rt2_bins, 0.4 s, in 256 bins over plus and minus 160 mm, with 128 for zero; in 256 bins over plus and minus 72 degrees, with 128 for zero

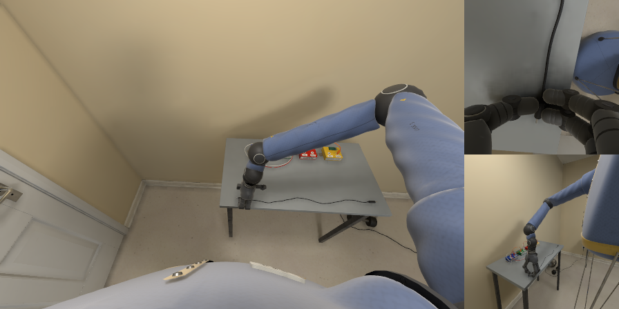R 524 -29 4, 0 12 -99, -100 -3 0, 4, tips 0 -16 159, 15 11 160, -15 10 161. Base. Camera 132 0 905, 60 4 -80, 6 -100 0

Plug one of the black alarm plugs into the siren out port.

0 128 128 128 128 128 128 255 128 132 127 128 129 128 128 123 127 128 128 128
